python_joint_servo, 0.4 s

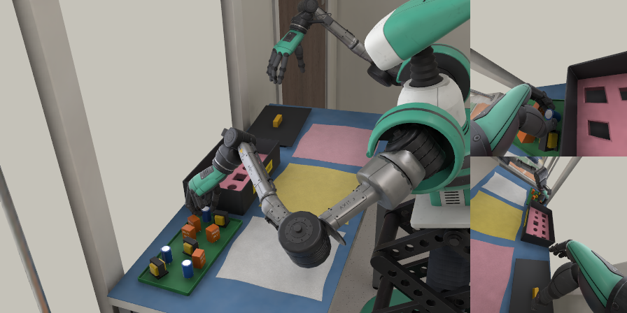R joints 71 54 -20 93 95 -103 -34, 517 -297 222, 0 0 -100, 41 91 0, 96, tips 15 -12 123, 21 106 124, 4 106 125, -13 107 122, -28 104 102. L joints 63 45 -48 108 29 -99 73, 583 240 45, 1 1 -100, -83 -55 -1, 17, tips 15 -29 124, 24 -60 126, 6 -63 125, -9 -40 60, -20 -39 55. Torso joints 167. Base. Camera -8 1250 849, 38 -78 -49, -92 -39 -8
right.servo_j([1.242, 0.948, -0.347, 1.620, 1.662, -1.800, -0.595])
right.gripper.move(0.096)
right.move_thumb(0.015, -0.012, 0.123)
right.move_index(0.021, 0.106, 0.124)
right.move_middle(0.004, 0.106, 0.125)
right.move_ring(-0.013, 0.107, 0.122)
right.move_little(-0.028, 0.104, 0.102)
left.servo_j([1.100, 0.788, -0.836, 1.878, 0.504, -1.733, 1.273])
left.gripper.move(0.017)
left.move_thumb(0.015, -0.029, 0.124)
left.move_index(0.024, -0.060, 0.126)
left.move_middle(0.006, -0.063, 0.125)
left.move_ring(-0.009, -0.040, 0.060)
left.move_little(-0.020, -0.039, 0.055)
torso.move(0.167)
base.move(0.000, 0.000, 0.000)

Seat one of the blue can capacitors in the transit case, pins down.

left.servo_j([1.129, 0.787, -0.817, 1.889, 0.528, -1.767, 1.249])
left.gripper.move(0.002)
left.move_thumb(0.016, -0.044, 0.119)
left.move_index(0.023, -0.053, 0.124)
left.move_middle(0.006, -0.055, 0.123)
left.move_ring(-0.010, -0.041, 0.058)
left.move_little(-0.021, -0.040, 0.052)
